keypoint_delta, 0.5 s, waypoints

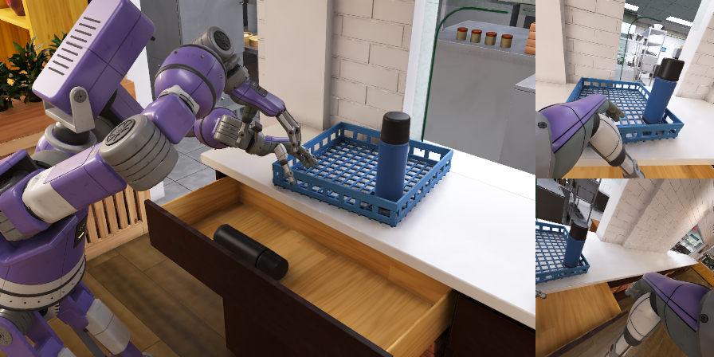R -9 453 993, 0 100 0, 99 0 -17, 96, tips 15 -12 123, 21 106 124, 4 106 125, -13 107 122. L 82 645 1230, 61 71 -36, -56 7 -82, 96, tips 15 9 124, 21 -102 125, 4 -102 125, -12 -103 122. Camera 991, -1 48 88, 100 2 0

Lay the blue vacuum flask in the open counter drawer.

R500500500 L605542560581370477550383486t500500500i500500500m500500500r500501500
